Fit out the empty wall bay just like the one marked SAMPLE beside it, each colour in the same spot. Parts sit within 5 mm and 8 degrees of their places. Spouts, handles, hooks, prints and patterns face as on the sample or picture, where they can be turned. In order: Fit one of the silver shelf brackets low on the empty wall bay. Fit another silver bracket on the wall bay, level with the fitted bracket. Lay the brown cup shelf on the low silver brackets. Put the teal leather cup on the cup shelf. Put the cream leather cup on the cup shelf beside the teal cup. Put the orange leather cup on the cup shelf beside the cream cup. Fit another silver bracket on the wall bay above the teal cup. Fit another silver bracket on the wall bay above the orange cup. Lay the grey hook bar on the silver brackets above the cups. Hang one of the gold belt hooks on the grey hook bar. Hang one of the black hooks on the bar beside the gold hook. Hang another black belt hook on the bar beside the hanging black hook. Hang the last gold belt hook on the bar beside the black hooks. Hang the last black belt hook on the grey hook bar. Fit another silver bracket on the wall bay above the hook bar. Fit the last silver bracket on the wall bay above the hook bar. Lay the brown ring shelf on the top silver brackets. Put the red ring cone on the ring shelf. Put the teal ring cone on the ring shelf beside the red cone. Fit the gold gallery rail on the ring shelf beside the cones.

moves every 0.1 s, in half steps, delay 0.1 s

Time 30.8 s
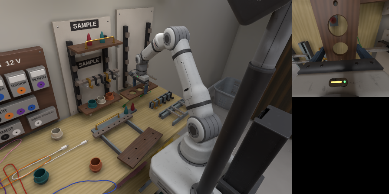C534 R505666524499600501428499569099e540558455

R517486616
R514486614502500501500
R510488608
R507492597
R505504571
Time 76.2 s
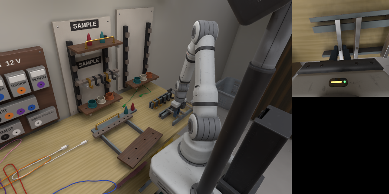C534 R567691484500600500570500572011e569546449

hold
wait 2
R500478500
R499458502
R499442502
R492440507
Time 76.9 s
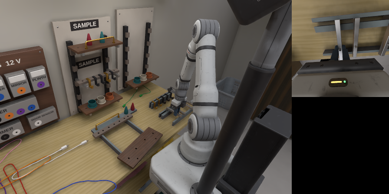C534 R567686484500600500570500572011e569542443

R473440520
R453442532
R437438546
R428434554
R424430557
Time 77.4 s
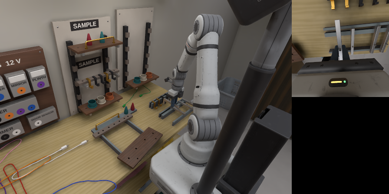C534 R557670491500600500570500572011e564537435

R422430556
R422428556
R422430556
R424430557
R424430557
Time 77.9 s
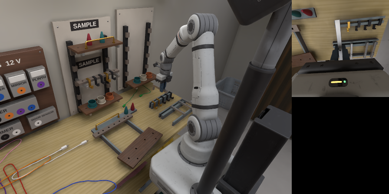C534 R535650507500600500570500572011e558538435

R424430557
R422430556
R422430556
R422428556
R422430556
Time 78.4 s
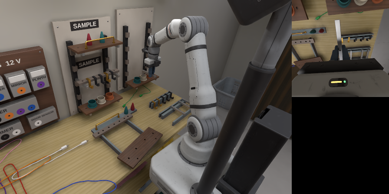C534 R518634520500600500570500572011e550543441

R425432555
R431438552
R441448546
R449464541
R455478537
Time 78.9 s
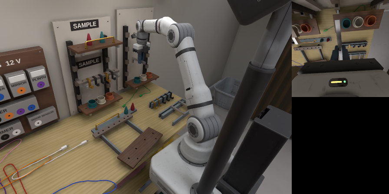C534 R500618533500600500570500572011e541554451

R461492534
R468498530
R481500519
R493500510
hold
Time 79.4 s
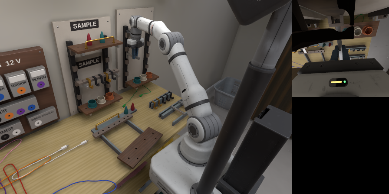C534 R492616540500600500570500572011e536563458

hold
hold
R498506499502500501500
R498514499
R498520499
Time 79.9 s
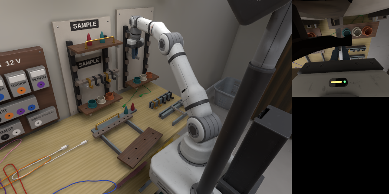C534 R492617540500600501570500572011e536563458

R499522502
R500524500
R500526500
R500526500
R500526500
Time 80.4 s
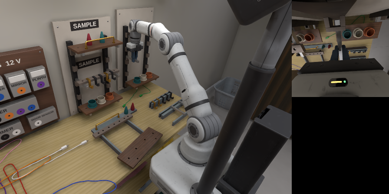C534 R492623540500600501570500572011e536563458

R501516498
R501506498
hold
hold
R500498500500500500510
R500498500500500500508
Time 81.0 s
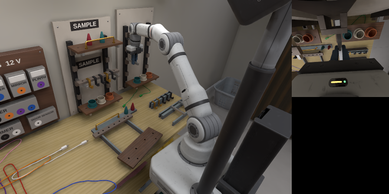C534 R492626540500600501570500572011e536563458

hold
hold
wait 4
R503482499
R503462499
R506446497
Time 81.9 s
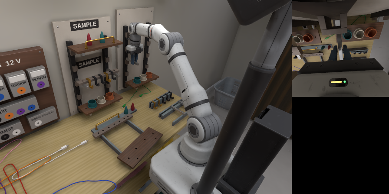C534 R492624540500600501570500572019e536562457

R514450491502500501507
R537474481503500504500
R563504468505500507500
R583522456507500508500
R590528451509500509500
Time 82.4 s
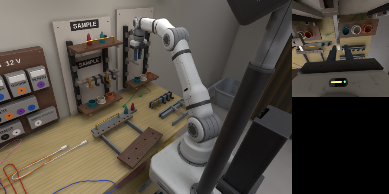C534 R501618536496600504570500572026e545550448

R593534454510500510500
R594540460510500510500
R594544464509500509500
R591548470509500509500
R590554476509500509500
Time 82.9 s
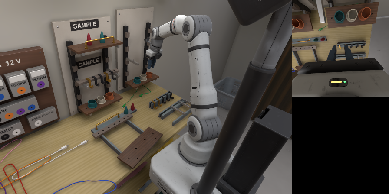C534 R524628525487598512570500572026e559537434

R591558479509500509500
R588562484509500509500
R587564486509500509500
R588566488509500509500
R588566488510500507500
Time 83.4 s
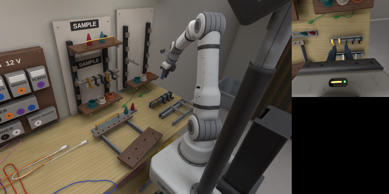C534 R547644521478596520569501572026e569536433

R586566487510500507500
R587564486509500509500
R588564484509500509500
R586564483509500509500
R586564480510500507500
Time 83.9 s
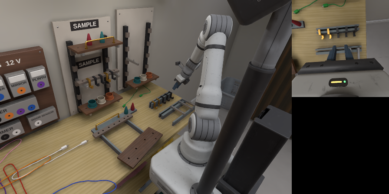C534 R569660517470591528570501572026e580539439

R584562479510500507500
R574554481510500507500
R559548484508498506500
R537542490504498505500
R519538494
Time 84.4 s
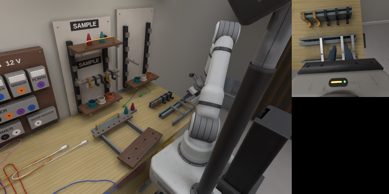C534 R588675513464587535569500572026e593546446

R508524498
hold
hold
hold
hold
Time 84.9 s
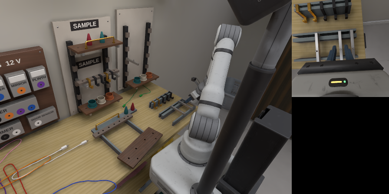C534 R589679512463586535569500572026e594548448

R500516500
R500530500
R500540500
R500540500
R500538500
R500534500
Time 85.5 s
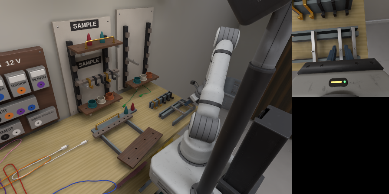C534 R589687512463586535569500572026e597554454

R500520500
hold
hold
R500498500500500500474
hold
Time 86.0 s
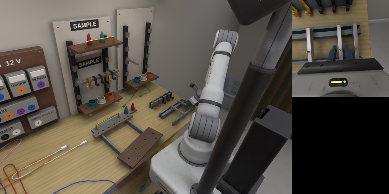C534 R589691512463586535569500572026e597555456

hold
R500500500
hold
hold
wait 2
R500480500
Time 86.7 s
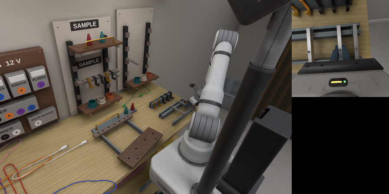C534 R589690512463586535569500572011e597555456

R500458500
R499442502
R494440508
R478442524
R462442541
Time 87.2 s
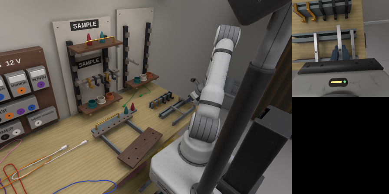C534 R588678514463586535569500572011e593548448

R448438558
R442432569
R439428572
R437428571502500501500
R436428572
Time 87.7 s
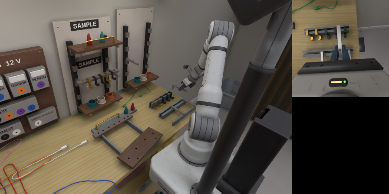C534 R573661531464587534569500572011e583544446

R436428572
R438428573
R439428572
R439430572
R437430571
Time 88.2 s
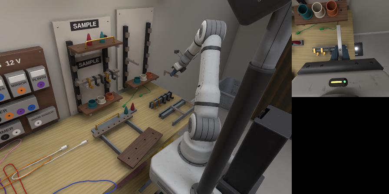C534 R557642549464587534569500572011e575545448

R436428572
R436428572
R439428572
R440432570
R444438563
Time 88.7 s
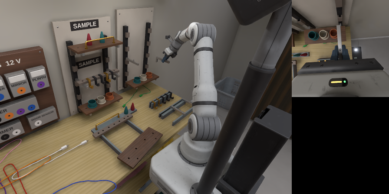C534 R541624567464587534569500572011e568552457

R450448555
R457462547
R459476542
R462490536
R469498533
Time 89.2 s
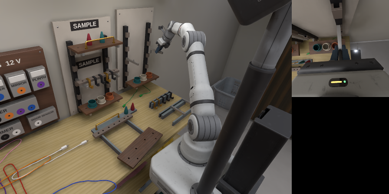C534 R530616579464587534569500572011e563563466

R480500521
hold
hold
hold
hold
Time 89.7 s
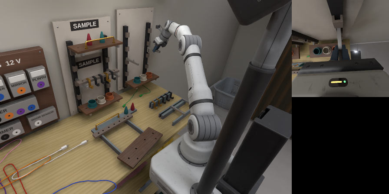C534 R527616582464586535569500572011e561567469

hold
hold
R499504502
R498510504
R498516504
R499516502
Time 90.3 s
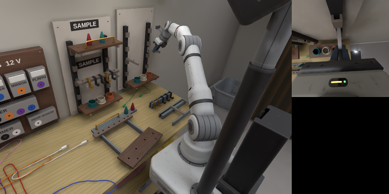C534 R527618582464587535569500572011e561568470

R500518500
R498520499
R500522500
R500522500
R500524500
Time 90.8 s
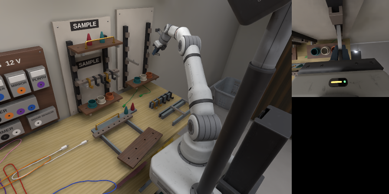C534 R527623582464587535569500572011e561568470

R500522500
R500514500
hold
hold
R500500500500500500510
R500500500500500500508
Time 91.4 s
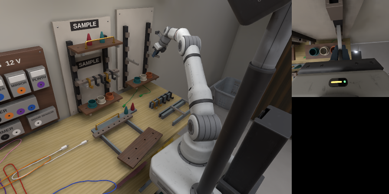C534 R527626582463586535569500572011e561568470

hold
R500500500
hold
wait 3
R508482493
R515464485
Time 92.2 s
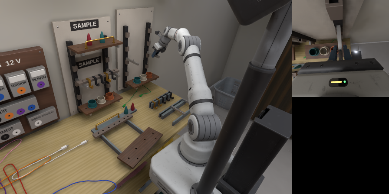C534 R527625582463586535569500572019e561567470

R521448477
R520452472500502500500
R506474460498508499500
R487502443497516501525
R466524423497524501500
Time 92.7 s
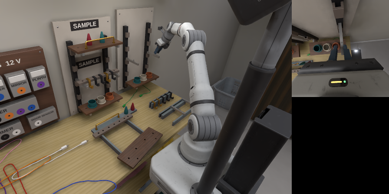C534 R530618573465587536573501568019e563556460

R457538411496528500500
R454546405496532500500
R453550406496534500500
R452550404496534500500
R452548404494534499500
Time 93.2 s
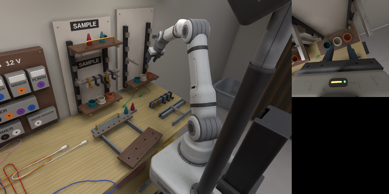C534 R518629550476588542589503545044e556543443

R454546407494532499500
R458544414496532500500
R459542419496532500500
R461540420495530502500
R461540420495530502500
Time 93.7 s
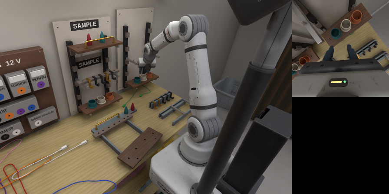C534 R507640528488589544598504519044e550538432

R461540420496530500500
R459540419496532500500
R459542416495532502500
R457544411495534502500
R455546406494536499500
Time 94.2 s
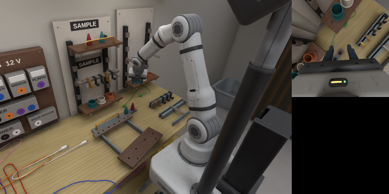C534 R497651507500591542600504491044e542538427

R453550402494536499500
R453550402495536502500
R455550403495536502500
R453548402496536500500
R451550401496536500500
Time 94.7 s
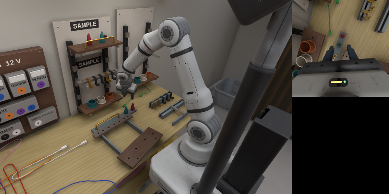C534 R484664482513592536592503460044e528542422

R451548401495536502500
R452548404495534502500
R454546407496532500500
R460544417496526500500
R468538433496522500500
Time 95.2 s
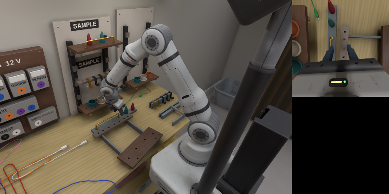C534 R472676458522593528577501436044e514549416

R479536455497514501500
R486536475497508501500
R495524488
R499510497
hold
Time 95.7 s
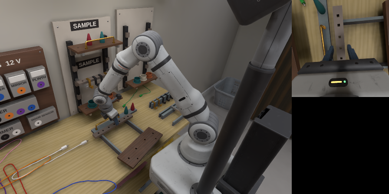C534 R469683451524594525572500431044e508554415

hold
hold
R500514500
R500530500
R500540500
R500534500
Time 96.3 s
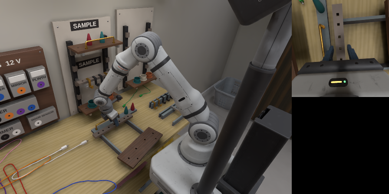C534 R469687451524594525572500431044e505557416

R500522500
R500508500
hold
R502498501500502500478
R500498500
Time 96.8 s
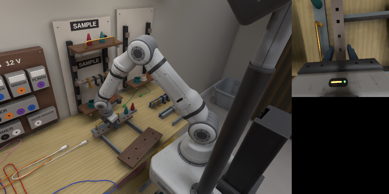C534 R469690451523594525572500431044e504558417

R500500500500500500500
hold
hold
hold
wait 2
R502480501
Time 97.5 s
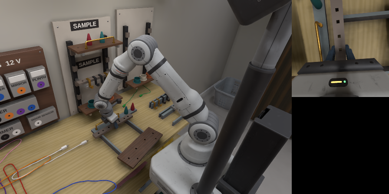C534 R469690451524594525572500431031e504558417

R502458505
R507440520
R516434538
R522426560
R527420572
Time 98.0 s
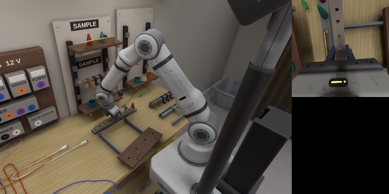C534 R472677459523594525572500430031e513551418

R533418579502500501500
R537418579
R541422581
R545424581
R549428583
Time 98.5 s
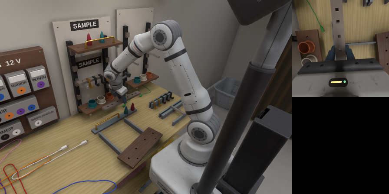C534 R483655481523594525572501431031e527543422

R551430582
R553434583
R555434584
R555436584502500501500
R555436584
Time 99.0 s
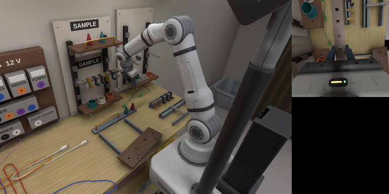C534 R495640500523594525572501431031e538540426

R556434582
R555436584
R550438588
R543444593
R534450602
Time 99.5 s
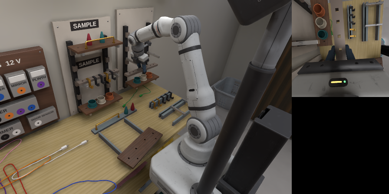C534 R509624523522594525572502431031e544541433

R524456608503500499500
R512464613
R503472613
R496480609502500501500
R492486600
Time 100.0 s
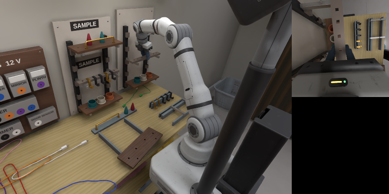C534 R511616553522594525572502430031e540555453

R491500572
R494512545
R499510520
R499500506
R500496500
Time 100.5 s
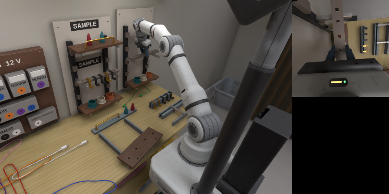C534 R510618562522594526572502431031e537567462

hold
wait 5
R499496497
hold
hold
hold
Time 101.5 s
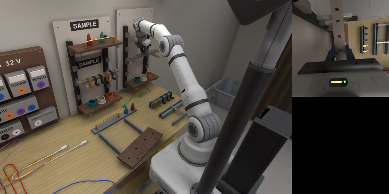C534 R510618561522594526572503431031e537567462

R500504500
R500508500
R500512500
R500512500
R501514498
